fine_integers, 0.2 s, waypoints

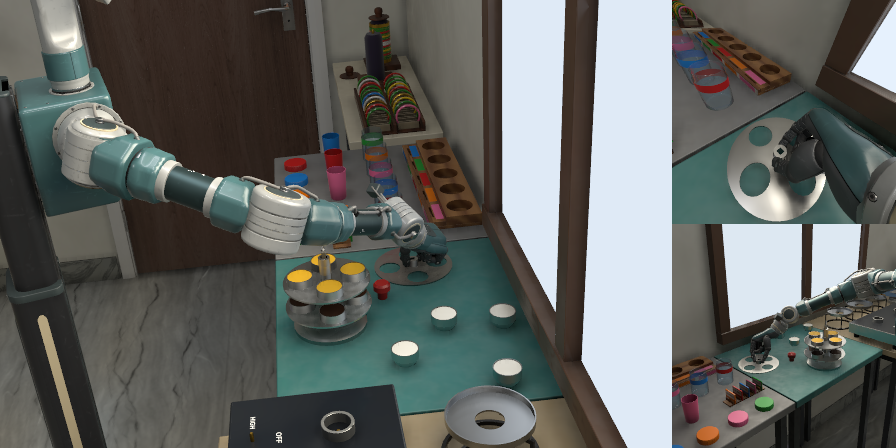R 652 -131 818, -10 45 -89, 97 23 1, 8, tips 15 29 124, 16 61 125, 6 44 71, -10 40 63, -21 39 57. Base. Camera 23 -1631 1745, 26 85 -46, 94 -34 -9
65223,-13147,81776,-17004,-21475,-4229,808,1541,2916,12391,1581,6069,12514,637,4380,7099,-1005,3992,6259,-2108,3942,5672,0,0,0

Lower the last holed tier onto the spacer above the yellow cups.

65223,-13147,85776,-16989,-21375,-4294,0,1639,4605,11927,1878,4353,11921,643,4389,6601,-994,4089,5788,-2008,4042,5472,-17,-76,-1
